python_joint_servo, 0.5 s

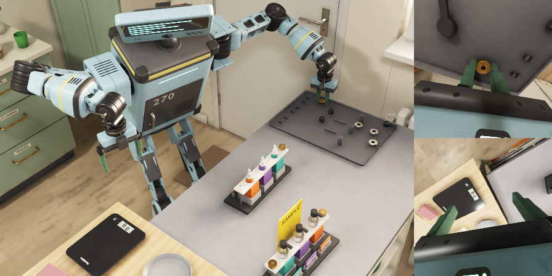R joints 9 125 25 116 123 -81 35, 403 -362 324, 0 0 -100, 0 100 0, 110. L joints 106 104 -112 90 -88 60 -80, 250 683 17, 0 0 -100, -90 -43 0, 27. Torso joints 427. Base. Camera 1574 -738 1362, -67 40 -63, 55 83 -6
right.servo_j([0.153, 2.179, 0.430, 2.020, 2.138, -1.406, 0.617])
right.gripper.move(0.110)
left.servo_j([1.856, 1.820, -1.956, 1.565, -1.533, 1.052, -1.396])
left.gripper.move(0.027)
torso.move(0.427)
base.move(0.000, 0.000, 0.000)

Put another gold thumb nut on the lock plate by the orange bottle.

right.servo_j([0.153, 2.178, 0.429, 2.019, 2.138, -1.406, 0.617])
left.servo_j([1.850, 1.857, -1.884, 1.643, -1.566, 1.118, -1.303])
left.gripper.move(0.000)
